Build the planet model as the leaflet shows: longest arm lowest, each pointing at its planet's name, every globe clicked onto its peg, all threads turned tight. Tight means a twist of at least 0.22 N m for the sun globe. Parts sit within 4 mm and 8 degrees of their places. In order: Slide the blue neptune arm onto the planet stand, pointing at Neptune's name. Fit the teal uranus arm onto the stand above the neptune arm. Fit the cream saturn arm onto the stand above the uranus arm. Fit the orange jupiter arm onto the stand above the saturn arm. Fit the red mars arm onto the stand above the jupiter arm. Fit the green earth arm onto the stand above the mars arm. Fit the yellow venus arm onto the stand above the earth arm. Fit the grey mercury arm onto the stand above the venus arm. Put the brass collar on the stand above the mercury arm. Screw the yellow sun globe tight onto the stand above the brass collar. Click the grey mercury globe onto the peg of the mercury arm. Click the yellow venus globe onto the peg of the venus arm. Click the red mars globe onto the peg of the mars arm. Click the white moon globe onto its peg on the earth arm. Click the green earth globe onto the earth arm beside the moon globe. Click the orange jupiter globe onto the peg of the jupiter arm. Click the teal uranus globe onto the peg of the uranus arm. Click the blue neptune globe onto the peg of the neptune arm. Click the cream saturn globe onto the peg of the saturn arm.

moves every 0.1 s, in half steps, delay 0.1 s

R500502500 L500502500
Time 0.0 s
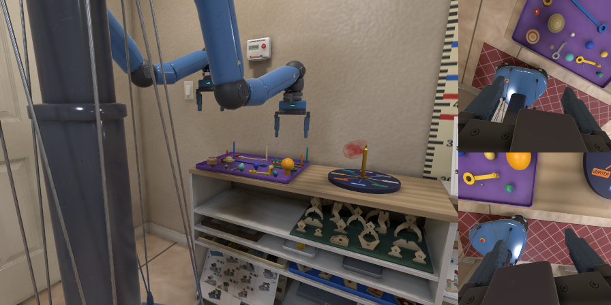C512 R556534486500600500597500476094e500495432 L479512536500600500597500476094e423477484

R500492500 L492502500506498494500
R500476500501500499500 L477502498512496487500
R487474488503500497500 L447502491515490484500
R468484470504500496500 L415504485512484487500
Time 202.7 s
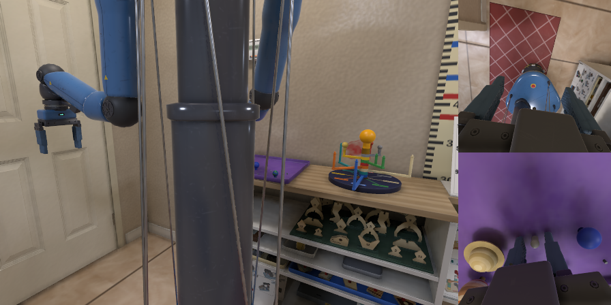C512 R514579551500600499584500446032e525495473 L360539457497600502553500585094e425505417

hold
hold
hold
hold
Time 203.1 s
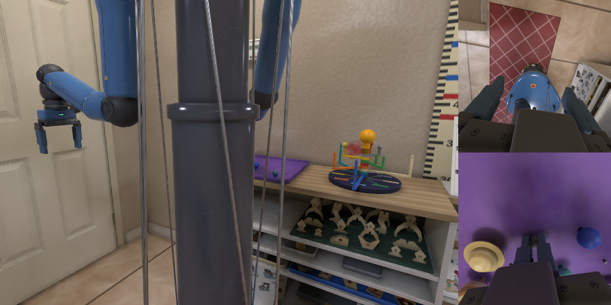C512 R514579551500600499584500446012e525495473 L360539457497600502553500585094e425505417

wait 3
R499486496
R500466494503500500500
R511440488507502501500
R528418482511506503500
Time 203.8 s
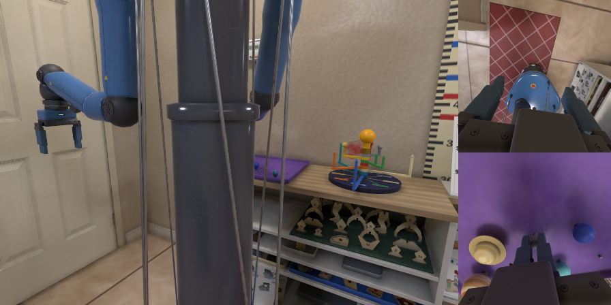C512 R515572550499600502584502446012e526498468 L360539457497600502553500585094e425505417

R553410468513512501500
R574410455511516500500
R587414447508518500500
R591418446508518500500
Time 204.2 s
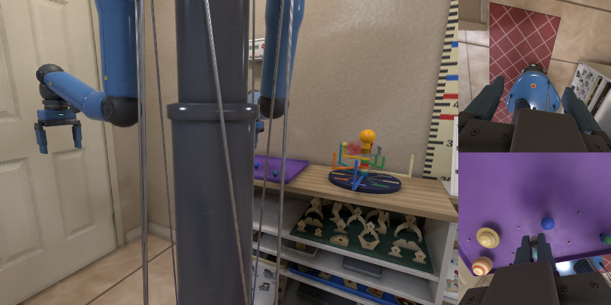C512 R530551542499599512578508437012e531503453 L360539457497600502553500585094e425505417

R592420447508518497500
R592420447508520497500
R592422444508520497500
R595424444508520494500
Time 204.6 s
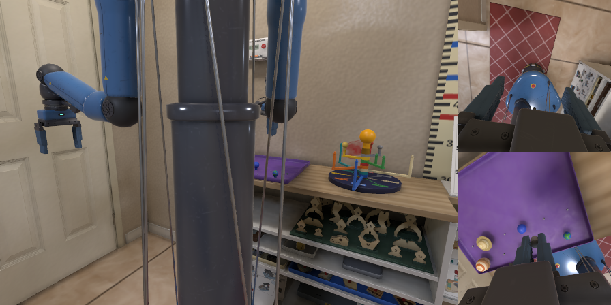C512 R549535532501598518569512429012e534505445 L360539457497600502553500585094e425505417

R601434441508520491500
R608452437508522491500
R615474433504524493500
R617490430498524493500
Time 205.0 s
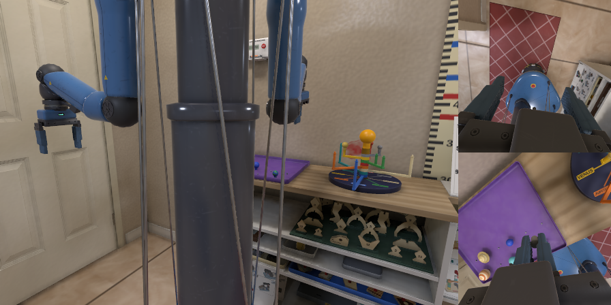C512 R572523519509597524558515420012e535505439 L360539457497600502553500585094e425505417

R619498428497526492500
R619500428496526493500
R620502427496526496500
R620502427496524496500
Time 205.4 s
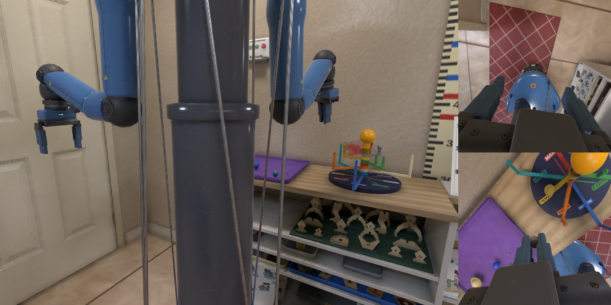C512 R601522502517597519540511409012e539505439 L360539457497600502553500585094e425505417

R619502425494524497500
R619502425494526500500
R610500431494524500500
R596502437496520501500
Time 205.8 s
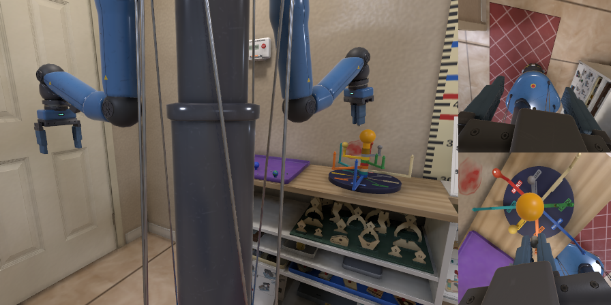C512 R624522488519597513525508404012e547504442 L360539457497600502553500585094e425505417

R566518455496514504500
R535538472495508509500
R514568486495504509500
R501588493493502510500
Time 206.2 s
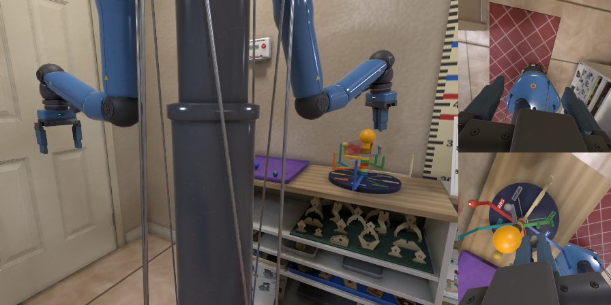C512 R637531480514599507516505401012e556501443 L360539457497600502553500585094e425505417

R493574496492500514500
R491546495493500519500
R494526494493500516500
R496514496496500510500
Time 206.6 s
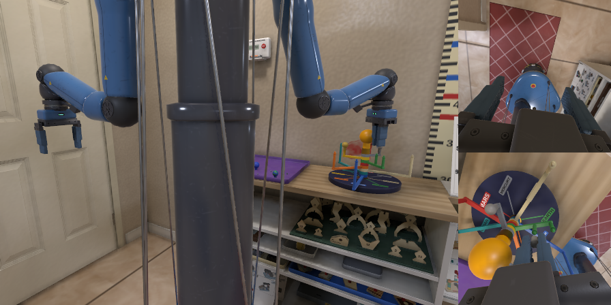C512 R636542480503600502515501401012e558501444 L360539457497600502553500585094e425505417

hold
hold
hold
R496508499500500500500
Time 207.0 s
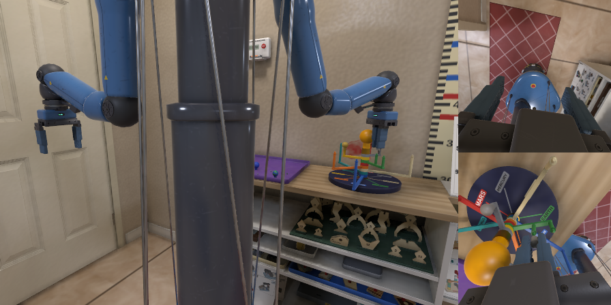C512 R635543480500600501516501401012e560500445 L360539457497600502553500585094e425505417

R496516499
R496516499
R499512499
R499510499
